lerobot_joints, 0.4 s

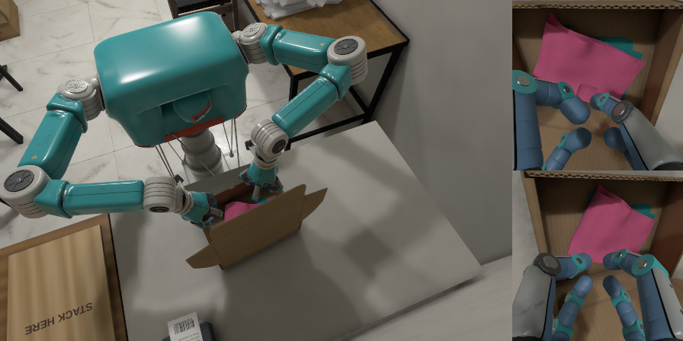R joints 94 47 -76 100 105 -64 18, 466 -42 135, 3 42 -91, 61 71 34, 20, tips 0 -17 123, 16 0 123, 0 17 123, -16 0 123. L joints 103 54 -87 109 101 -67 34, 452 108 132, 12 -19 -97, -75 63 -21, 4, tips 0 0 123, 18 0 93, 0 -18 93, -17 0 93. Torso joints 355. Base. Camera 811 -25 944, -46 16 -88, 39 92 -3
{"right_j1.pos": 93.8, "right_j2.pos": 47.3, "right_j3.pos": -75.8, "right_j4.pos": 99.7, "right_j5.pos": 104.9, "right_j6.pos": -64.1, "right_j7.pos": 18.0, "right_grip.pos": 16, "right_thumb_x.pos": 0.0, "right_thumb_y.pos": -16.6, "right_thumb_z.pos": 123.0, "right_index_x.pos": 16.4, "right_index_y.pos": 0.0, "right_index_z.pos": 123.2, "right_middle_x.pos": 0.0, "right_middle_y.pos": 16.8, "right_middle_z.pos": 123.2, "right_ring_x.pos": -16.0, "right_ring_y.pos": 0.0, "right_ring_z.pos": 122.8, "left_j1.pos": 103.1, "left_j2.pos": 54.3, "left_j3.pos": -86.6, "left_j4.pos": 109.2, "left_j5.pos": 101.5, "left_j6.pos": -67.0, "left_j7.pos": 34.4, "left_grip.pos": 3, "left_thumb_x.pos": 0.0, "left_thumb_y.pos": -0.4, "left_thumb_z.pos": 123.1, "left_index_x.pos": 18.1, "left_index_y.pos": 0.0, "left_index_z.pos": 92.5, "left_middle_x.pos": 0.0, "left_middle_y.pos": -17.6, "left_middle_z.pos": 92.7, "left_ring_x.pos": -17.4, "left_ring_y.pos": 0.0, "left_ring_z.pos": 92.8, "t1.pos": 354.7, "forward.pos": 0.0, "left.pos": 0.0, "turn_left.pos": 0.0}

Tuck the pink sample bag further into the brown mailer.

{"right_j1.pos": 93.8, "right_j2.pos": 47.3, "right_j3.pos": -75.8, "right_j4.pos": 99.7, "right_j5.pos": 104.9, "right_j6.pos": -64.1, "right_j7.pos": 18.0, "right_grip.pos": 16, "right_thumb_x.pos": 0.0, "right_thumb_y.pos": -16.7, "right_thumb_z.pos": 123.0, "right_index_x.pos": 16.7, "right_index_y.pos": 0.0, "right_index_z.pos": 123.3, "right_middle_x.pos": 0.0, "right_middle_y.pos": 16.9, "right_middle_z.pos": 122.8, "right_ring_x.pos": -16.3, "right_ring_y.pos": 0.0, "right_ring_z.pos": 123.0, "left_j1.pos": 103.1, "left_j2.pos": 54.3, "left_j3.pos": -86.6, "left_j4.pos": 109.2, "left_j5.pos": 101.5, "left_j6.pos": -67.0, "left_j7.pos": 34.4, "left_grip.pos": 14, "left_thumb_x.pos": 0.0, "left_thumb_y.pos": 12.9, "left_thumb_z.pos": 126.5, "left_index_x.pos": 19.4, "left_index_y.pos": 0.0, "left_index_z.pos": 91.1, "left_middle_x.pos": 0.0, "left_middle_y.pos": -18.8, "left_middle_z.pos": 91.3, "left_ring_x.pos": -19.6, "left_ring_y.pos": 0.0, "left_ring_z.pos": 90.5, "t1.pos": 354.6, "forward.pos": 0.0, "left.pos": 0.0, "turn_left.pos": 0.0}
